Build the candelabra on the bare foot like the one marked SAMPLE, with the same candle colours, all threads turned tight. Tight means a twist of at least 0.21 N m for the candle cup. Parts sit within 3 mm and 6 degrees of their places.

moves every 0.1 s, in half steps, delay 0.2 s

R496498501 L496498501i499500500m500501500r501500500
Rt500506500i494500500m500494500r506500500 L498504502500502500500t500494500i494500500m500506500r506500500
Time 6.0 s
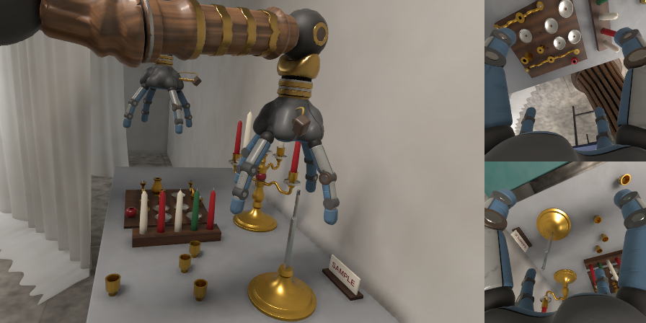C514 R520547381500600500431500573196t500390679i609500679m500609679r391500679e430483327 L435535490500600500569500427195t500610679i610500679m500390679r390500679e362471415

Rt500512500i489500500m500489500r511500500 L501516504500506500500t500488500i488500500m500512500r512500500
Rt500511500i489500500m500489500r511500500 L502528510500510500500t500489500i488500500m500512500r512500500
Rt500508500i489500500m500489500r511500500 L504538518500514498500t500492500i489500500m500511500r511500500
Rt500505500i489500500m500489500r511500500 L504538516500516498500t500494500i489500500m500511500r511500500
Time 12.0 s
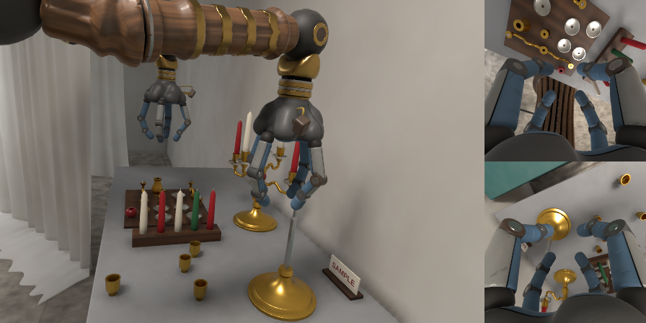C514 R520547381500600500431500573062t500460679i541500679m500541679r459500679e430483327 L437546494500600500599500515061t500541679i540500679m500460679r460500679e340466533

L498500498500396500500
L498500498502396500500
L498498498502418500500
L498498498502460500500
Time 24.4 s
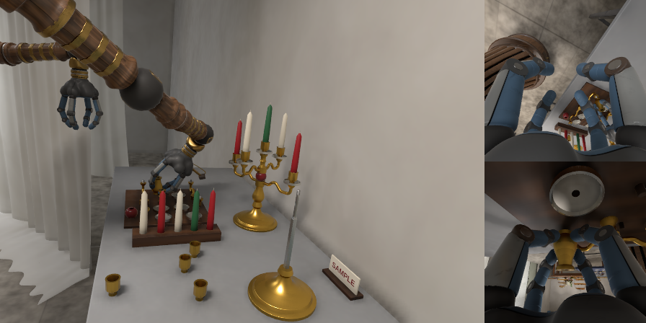C514 R425605534443582497446460426037t500474679i526499678m501530679r470500679e432508445 L341553548501600500496500600059t500540679i539500679m500461679r461500679e237493546

R525440466500520502500t500520489i474502485m498472485r529499484e564508428
R534450451501524504500e556516413
R543458437499528504500
R549460427498530502500
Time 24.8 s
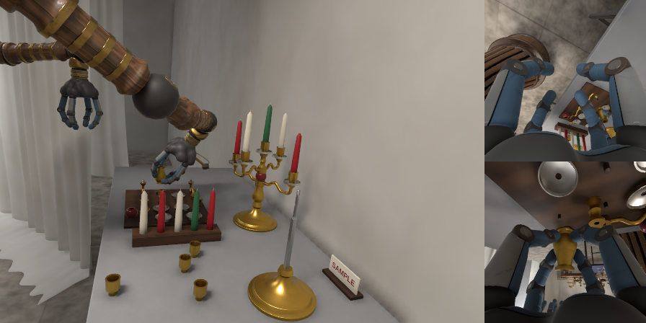C514 R430592529444583504437461433037t500474678i526499678m501530678r471500679e446511429 L341553548501600500496500600059t500540679i539500679m500461679r461500679e237493546

R554464420500532502500
R557464415500532502500e520530389
R558464413498532502500e512524393
R560464414498532502500e502522399
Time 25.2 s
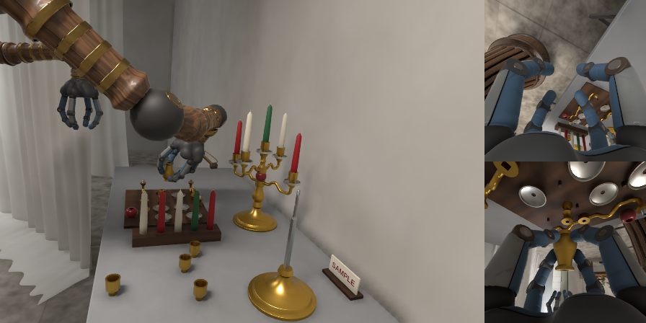C514 R441584514446582518423461450036t500474678i526499678m501530678r471500679e454519403 L341553548501600500496500600059t500540679i539500679m500461679r461500679e237493546

R560466414498532502500e495522405
R561468416500532502500e490518410
R563470418500532502500e485516417
R565468417498532500500e485512424
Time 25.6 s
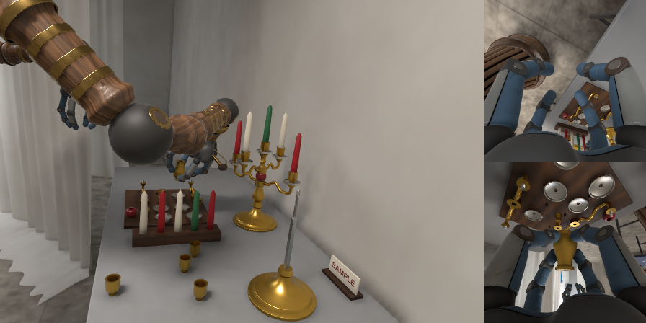C514 R454576495452582531413460471036t500474678i526499678m501530678r471500679e454525377 L341553548501600500496500600059t500540679i539500679m500461679r461500679e237494546

R563470416498532500500e482512428
R563468416500532502500e479510433
R563468418500532502500e477506437
R561466418498532500500
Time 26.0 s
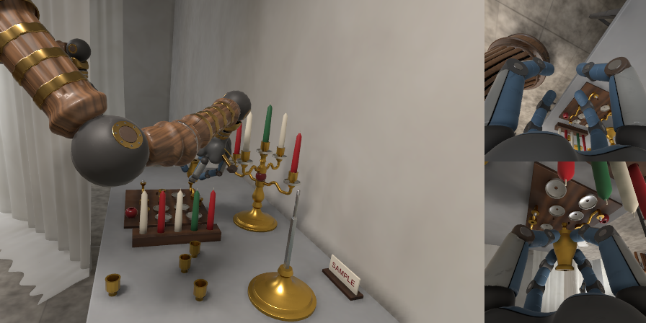C514 R469570478462582543408460495036t500474678i526499678m501530678r471500679e449529358 L341553548501600500496500600059t500540679i539500679m500461679r461500679e237494546

R562464420498532500500
R562464420500532500500
R562466420500532500500
R562464422500532500500e486496458
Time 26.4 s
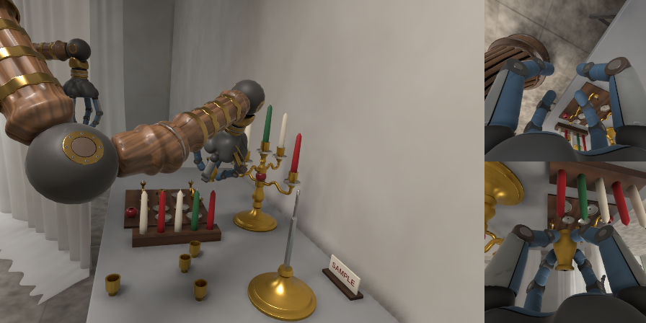C514 R483562460474582551410460518036t500474678i526499678m501530678r471500679e442531344 L341553548501600500496500600059t500540679i539500679m500461679r461500679e237493546

R562462422500532500500e491492459
R562464420498534500500e490492463
R562464420500534500500e490492467
R560462421500532500500i475503485m497472485r529498483
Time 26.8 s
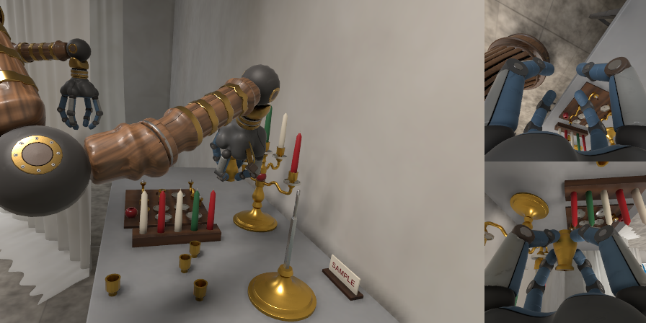C514 R498555443488582556418460540036t500474678i526499678m501530678r471500679e437532334 L341553548500600500496500600059t500540679i539500679m500461679r461500679e237494546

R558460421500532500500e490498484
R558460421500532500500
R558462423500532500500
R558462421500532500500t501521488i475502486
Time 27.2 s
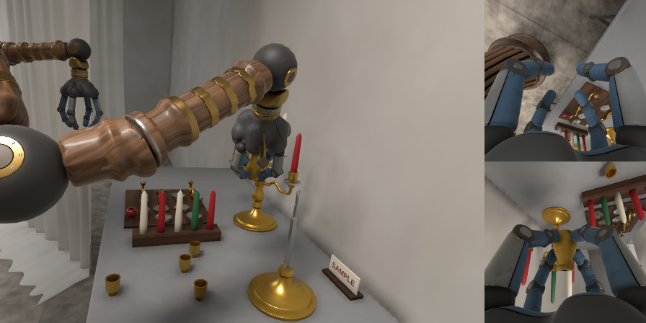C514 R512547425502582557431460560036t500474678i526500678m500530678r471500679e434531328 L341553548500600500496500600059t500540679i539500679m500461679r461500679e237493546

R558464421500534500500
R556470423500534500500
R552478431500532500500e501488479
R535494449500526498500e497496486
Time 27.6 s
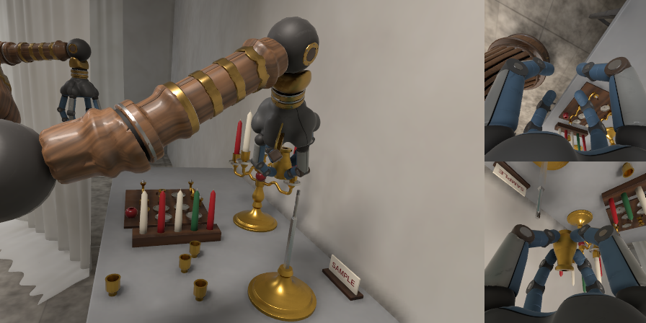C514 R526540408516582555449459575036t500474678i526500678m500530678r471500679e433529323 L341553548500600500496500600059t500540679i539500679m500461679r461500679e237493546

R518508471500518498500e489506498
R506510488
R500502498
hold
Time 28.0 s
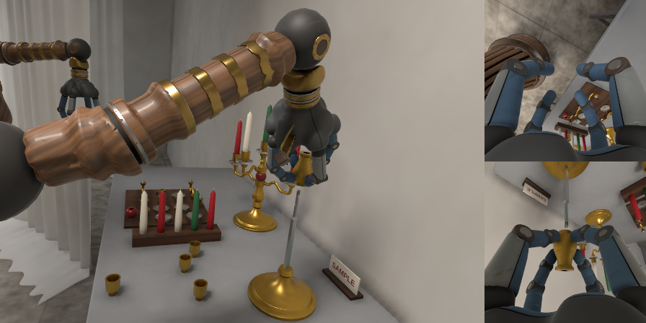C514 R533540398525582552462459583036t500474678i526500678m500530678r471500679e432528320 L341553547500600500496500600059t500540679i539500679m500461679r461500679e237493546

hold
R498496498500502500500
hold
R496498499498500498500
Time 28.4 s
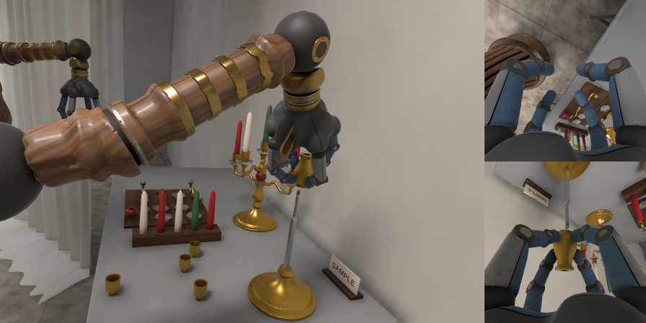C514 R534540398525582552462459583036t500474678i526500678m500530678r471500679e432529320 L341553548500600500496500600059t500540679i539500679m500461679r461500679e237493546

R494502501496500499500
R493506504494500499500
R493512504492500500500t501521488i476502487m498472485r530499483
R494516501
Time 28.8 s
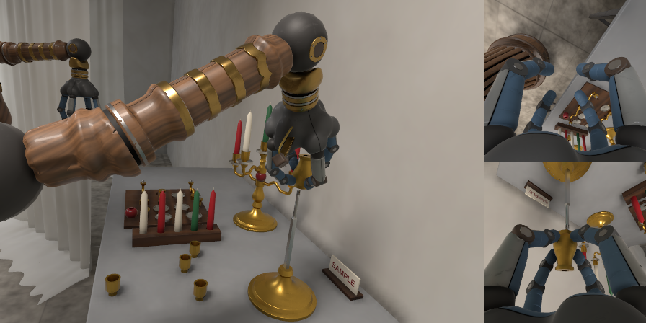C514 R533541398526583549463461584036t500474678i526500678m500530678r471500679e432529321 L341553548500600500496500600059t500540679i539500679m500461679r461500679e237493546

R494520501498500500500
R496532499
R498550498
R498566498
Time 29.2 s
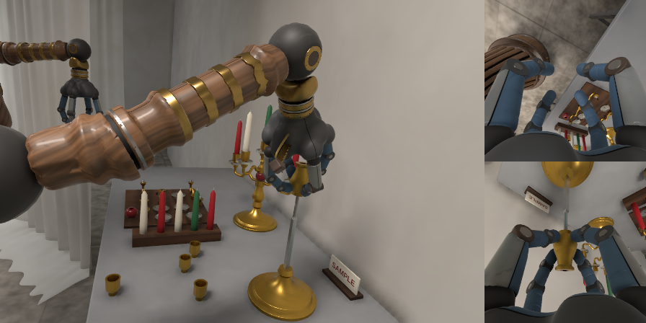C514 R533546399526585546463464586036t500474678i526500678m500530678r471500679e431530322 L341553548500600500496500600059t500540679i539500679m500461679r461500679e237493546

R498570498e476522512
R498570498
R498570498
R496572499
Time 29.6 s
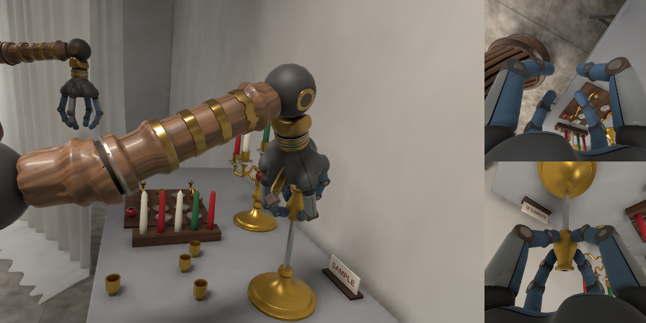C514 R533562399525585547463464586036t500474678i526500678m500530678r471500679e426535325 L341553548500600500496500600059t500540679i539500679m500461679r461500679e237493546

R496570499
R497570497
R497570497t501521488e486512511
R497560497t501521488
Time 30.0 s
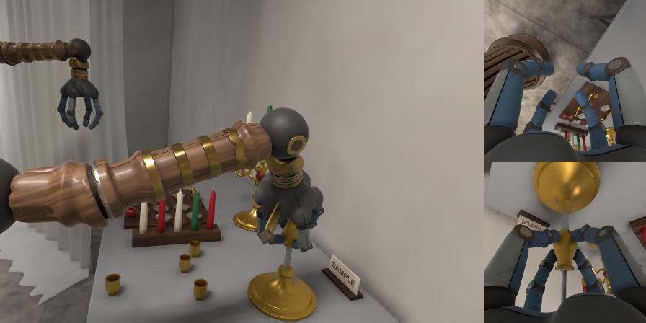C514 R533578399525585547463464585036t500474678i526500678m500530678r471500679e420540329 L341553548500600500496500600059t500540679i539500679m500461679r461500679e237493546

R497542497t501521488
R498524498t501521488
Rt501521488
R498498498t501521488m499472485
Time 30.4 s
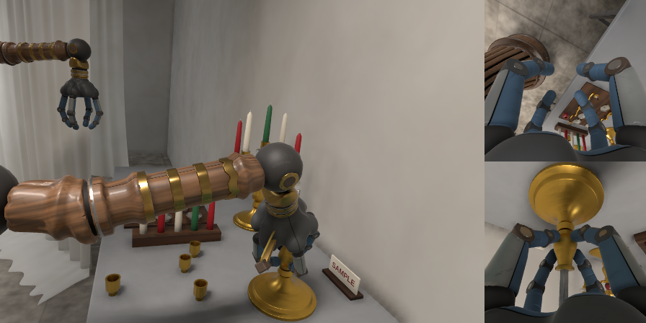C514 R533591399526584547463464585036t500474678i526500678m500530678r471500679e417543331 L341553548500600500496500600059t500540679i539500679m500461679r461500679e237493546

Rt501521488i477502487
Rt501521488
Rt501513494i485501493m499482492r519499491
Rt500502499i497500499m500497499r504500499
Rt500499500i501500500m500501500r499500500
R498496498t500499500i501500500m500501500r499500500
R498488498t500498499i502500499m500501499r499500499
R498470498t500498499i502500499m500502499r499500499
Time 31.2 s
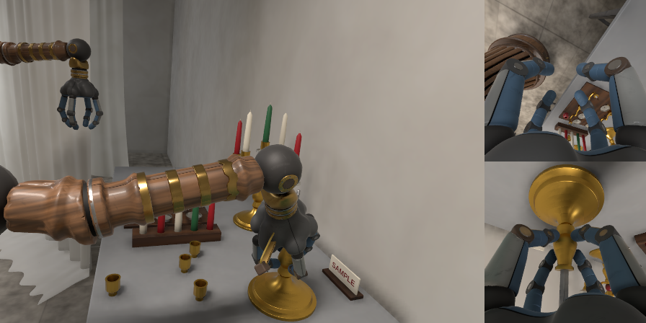C514 R533591398526585547463464586040t500472679i527500679m500532679r468500679e417543332 L341553548500600500496500600059t500540679i539500679m500461679r461500679e237493546

R497452497t500492500i509500500m500507500r494500500
R493440489t500488500i513500500m500510500r491500500
R486440474i510500501m500507501
R475450452t500495500m500503500e481504490
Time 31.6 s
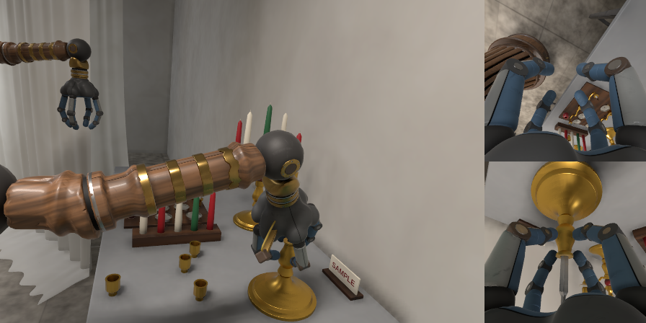C514 R532584398526585546463464586050t500466678i533500678m500536678r465500679e417542331 L341553548500600500496500600059t500540679i539500679m500461679r461500679e237493546

R463464445500498502500
R455478463498496502500
R447490492497494503500
R432502526493490504500
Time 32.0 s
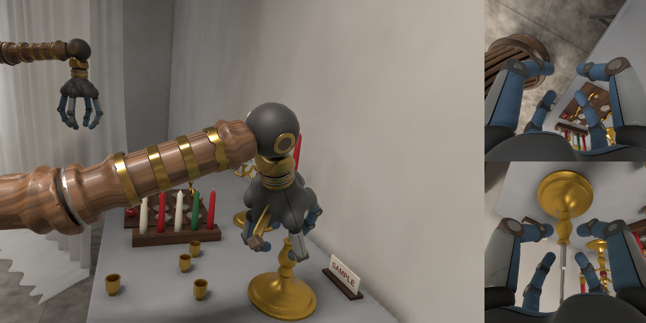C514 R526574389525585546463464586062t500459678i540500679m500541678r459500679e413543328 L341553548500600500496500600059t500540679i539500679m500461679r461500679e237493546

R424508552491486504500
R426512572491484506500
R430510582489484507500e497510523
R433506585489484505500e506506519
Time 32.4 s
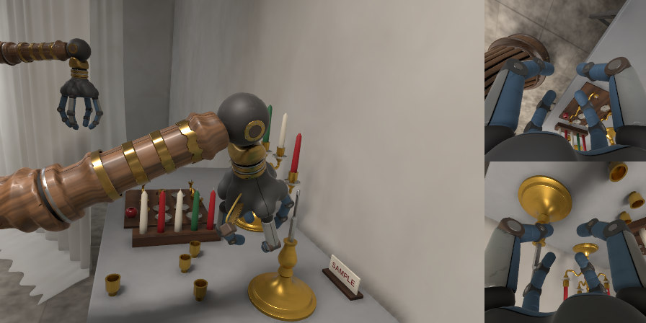C514 R511574396520588544457468584063t500459678i540500679m500541678r459500679e405548332 L341553548500600500496500600059t500540679i539500679m500461679r461500679e237493546

R435502585491484504500
R438498586491484504500
R438494586491486504500
R435492583491486504500
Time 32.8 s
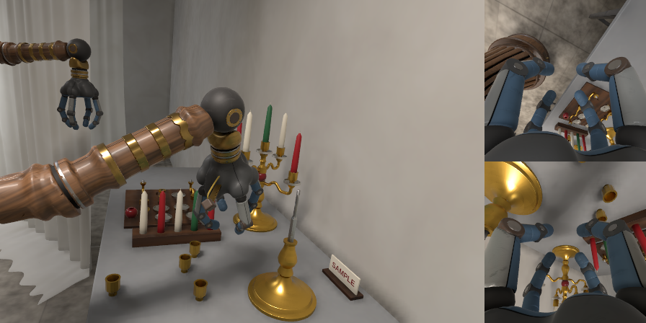C514 R497576415513592538448473581063t500459678i540500679m500541678r459500679e404550338 L341553548500600500496500600059t500540679i539500679m500461679r461500679e237494546

R434490581493486504500
R434488581492486502500
R434486579490486502500
R432486579490486502500
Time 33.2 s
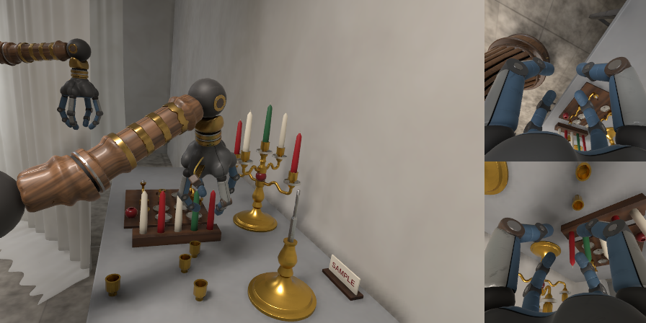C514 R483574434507594532440478577063t500459678i540500679m500541678r459500679e409550344 L341553548500600500496500600059t500540679i539500679m500461679r461500679e237494546

R432486579492486502500
R432488579492486502500e567472524
R434494581492486502500e599450512
R438504580492486502500e598448527
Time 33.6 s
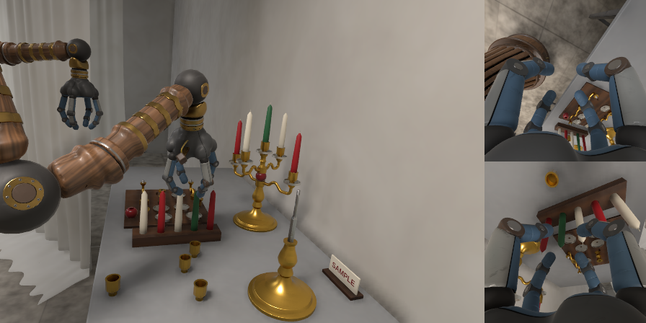C514 R467571452503597525432483572063t500459678i540500679m500541678r459500679e417549352 L341553548500600500496500600059t500540679i539500679m500461679r461500679e237494546

R438514580492486502500e565468553
R435524576494486499500e532486569
R433530573494486499500
R432534569494486499500
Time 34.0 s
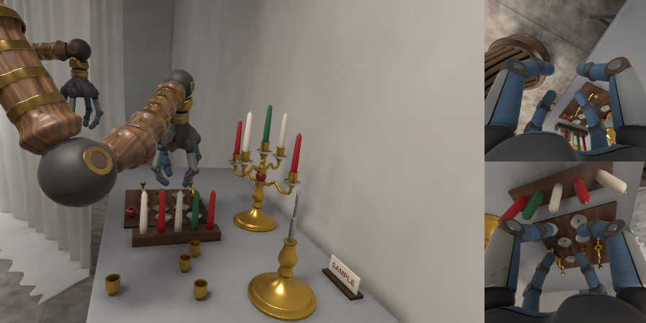C514 R453573470500598517425489565063t500459678i540500679m500541678r459500679e436539359 L341553548500600500496500600059t500540679i539500679m500461679r461500679e237493546

R431538567494488499500
R431540567492488500500
R433540567492486500500
R436544568494486499500
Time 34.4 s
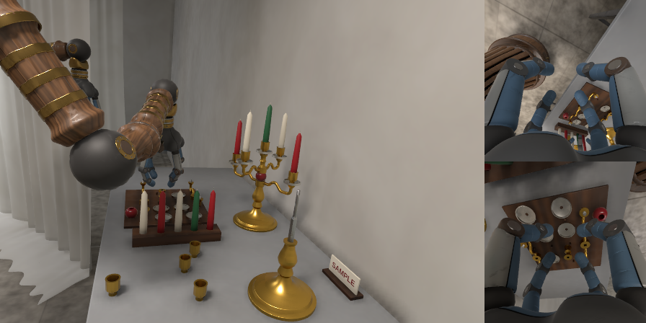C514 R438581486499599510419493558063t500459678i540500679m500541678r459500679e439538376 L341553548500600500496500600059t500540679i539500679m500461679r461500679e237493546

R439550565493488497500
R444556562493488497500
R454556551496488499500
R474550531498492498500
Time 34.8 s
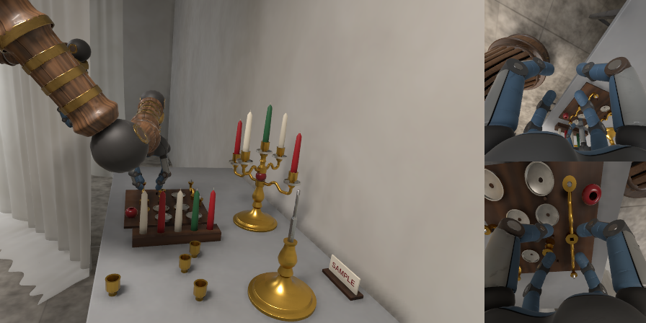C514 R424592502500600502413498550063t500459678i540500679m500541678r459500679e438536395 L341553548500600500496500600059t500540679i539500679m500461679r461500679e237493546

R491538512500496500500
R500518502502498500500
hold
R501498496
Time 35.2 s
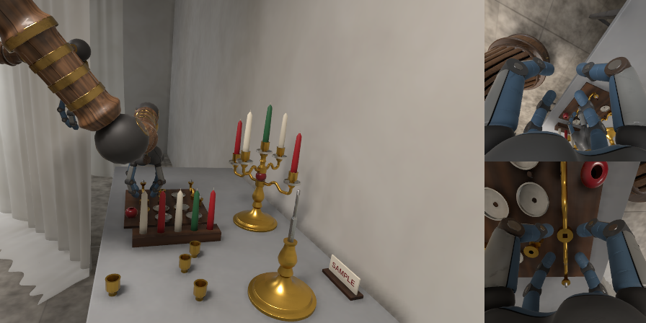C514 R419602508500600499411500545063t500459678i540500679m500541678r459500679e435534405 L341553548500600500496500600059t500540679i539500679m500461679r461500679e237493546

hold
hold
hold
R502500500
R502500502
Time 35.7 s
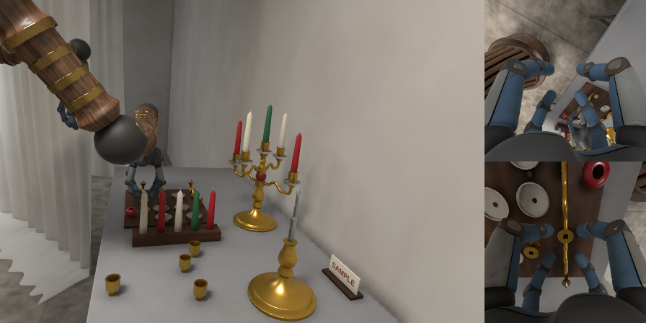C514 R419602508500600500411500545063t500459678i540500679m500541678r459500679e435535405 L341553548501600500496500600059t500540679i539500679m500461679r461500679e237493546

hold
hold
R501502496
R499516494t500504500i495500500m500496500r504500500e502498500
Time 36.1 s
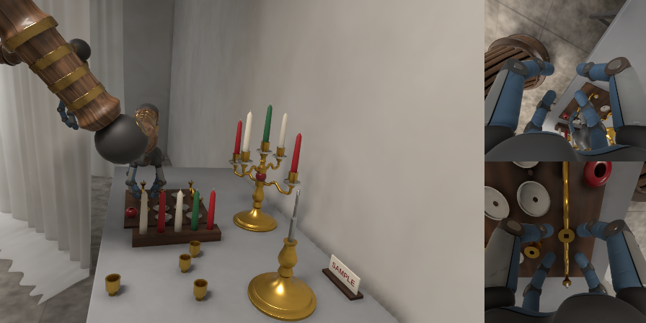C514 R419603509500600500411500545063t500459678i540500679m500541678r459500679e435534406 L341553548501600500496500600059t500540679i539500679m500461679r461500679e237493546

R498530492
R501534494t500504500i495500500r504500500
R499532496t500504500i497500500m500496500r504500500
R499516496t500502500i496500499m500497499r503500499
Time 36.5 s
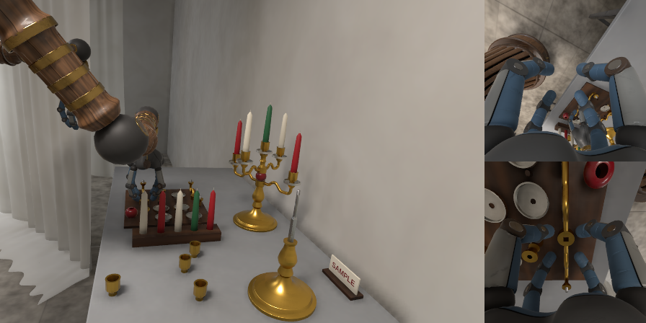C514 R419606508500600500411500545057t500462678i537500679m500538678r462500679e435535405 L341553548501600500496500600059t500540679i539500679m500461679r461500679e237493546

R499504496t500508497i487500495m500488495r512500495
Rt500501500i499500500m500499500r501500500
R500498498t500505498i493500497m500494498r507500498
Rt500498502i503500503m500504503r497500503
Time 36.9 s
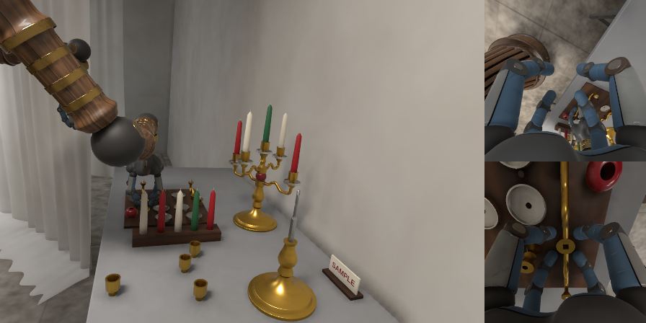C514 R419611508500600500411500545047t500467678i531500677m500533677r467500677e434536404 L341553548501600500496500600059t500540679i539500679m500461679r461500679e237493546

Rt500502501i499500502m500500502r501500502
Rt500501502m500500502r501500502
R500498498500498500500t500504501i496500501m500497501r504500501
Rt500504500i495500500m500496500r505500500
Rt500506500i495500500m500495500r505500500
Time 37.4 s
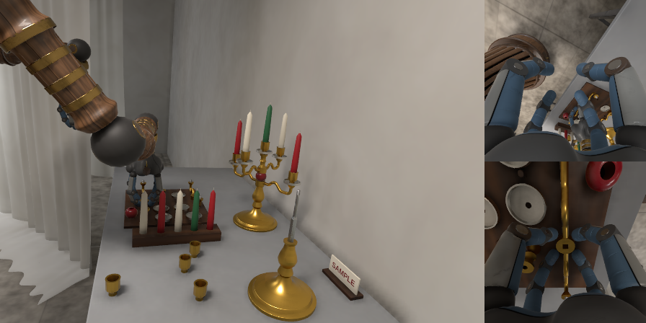C514 R419611508500600500411500545042t500470679i529500679m500531679r470500679e434536404 L341553548501600500496500600059t500540679i539500679m500461679r461500679e237493546

Rt500505500i499500500m500495500r506500500
Rt500505500m500495500r501500500
Rt500502500i497500499m500499500r503500499
Rt500508496i486500494m500489495r512500494
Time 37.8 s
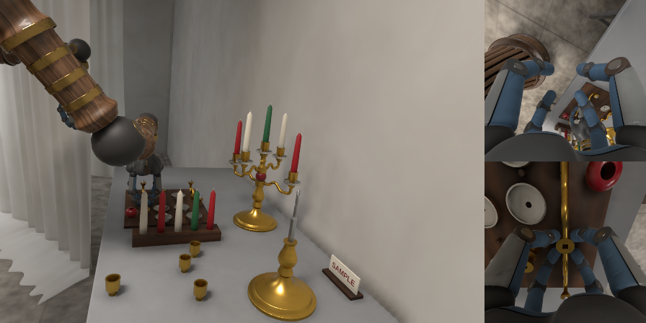C514 R419611508500600500410501544032t500475679i525500680m500527679r474500680e434536405 L341553548501600500496500600059t500540679i539500679m500461679r461500679e237493546

Rt500514492i477500488m500480489r522500488
R502500498500502500500t500519489i472500484m500473484r528500484
R502494498t500517490
R499478496
R501456496
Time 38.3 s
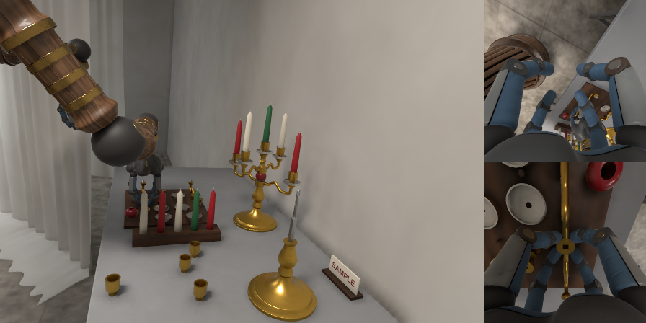C514 R419611508500600500411501545028t500477679i523500679m500525679r476500679e434536405 L341553548501600500496500600059t500540679i539500679m500461679r461500679e237493546

R511434485
R522420472
R540422458
R553428447e536488459
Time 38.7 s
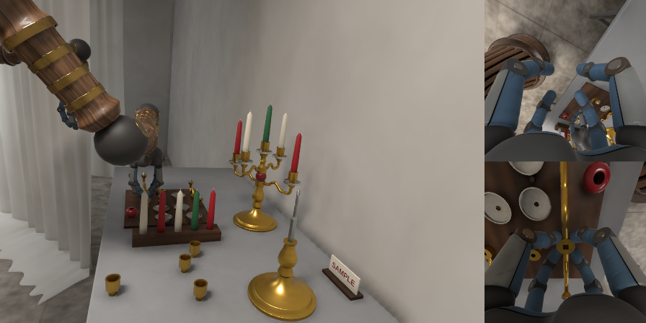C514 R421600506501600500411501545028t500478678i523500679m500525679r476500679e436535403 L341553548501600500496500600059t500540679i539500679m500461679r461500679e237493546

R560432441e537486455
R564434440e551470453
R562438441498498502500e575442452
R563440436e592420446
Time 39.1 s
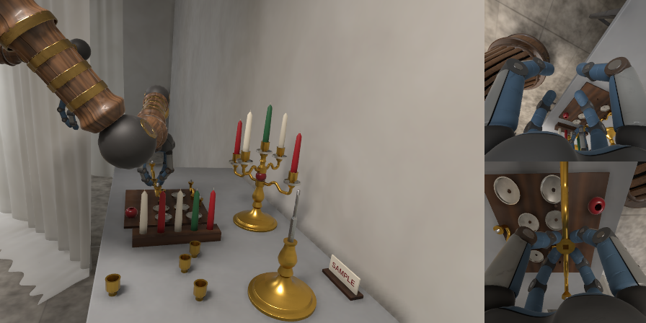C514 R432585495501600501411500545028t500478678i523500679m500525679r476500679e443533394 L341553548501600500496500600059t500540679i539500679m500461679r461500679e237494546

R564446430e585420440
R565452426e571422433
R567458427e550438431
R572464428e529460432
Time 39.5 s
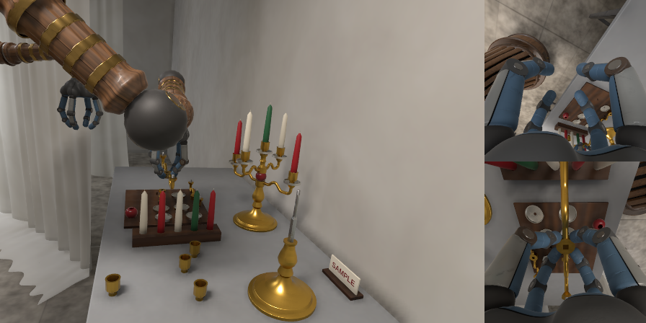C514 R446573481500600501410500544028t500478678i523500679m500525679r476500679e460519380 L341553548501600500496500600059t500540679i539500679m500461679r461500679e237494546

R574468430e517472432
R577470431e512472436
R577470431
R577470431
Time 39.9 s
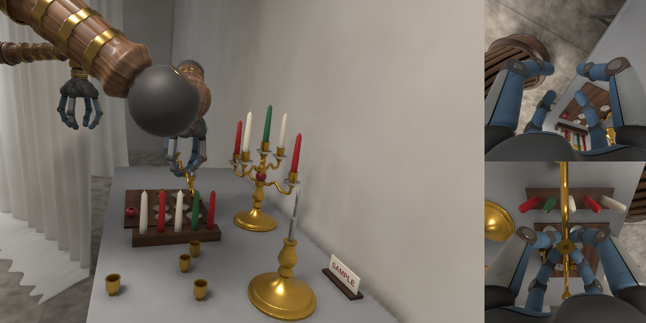C514 R462565465500600501410500544028t500478678i523500679m500525679r476500679e467509363 L341553548501600500496500600059t500540679i539500679m500461679r461500679e237494546

R577468431500498498500
R575468432
R573468432
R575468434
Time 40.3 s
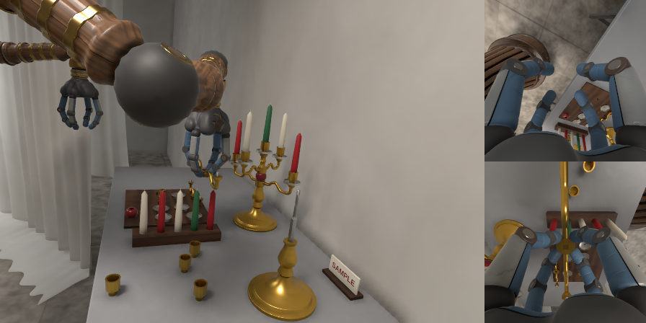C514 R479559450500600501410500543028t500478678i524500679m500525679r476500679e468503349 L341553548501600500496500600059t500540679i539500679m500461679r461500679e237493546

R575468434e504466456
R575470432e505464458
R573470432e501468461
R573468432e500470465
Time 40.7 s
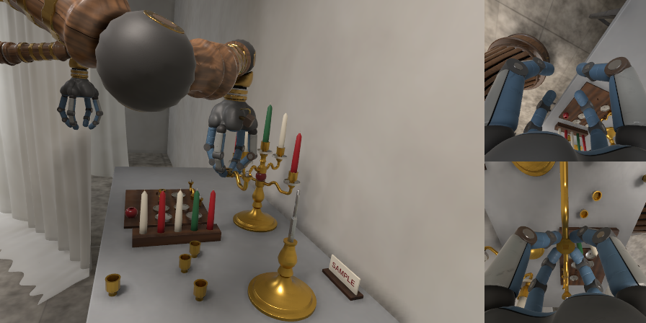C514 R496553435500600500410500543028t500478678i523500679m500525679r476500679e468497337 L341553548501600500496500600059t500540679i539500679m500461679r461500679e237493546

R570470431e501468467
R572470430
R572470430
R572472430
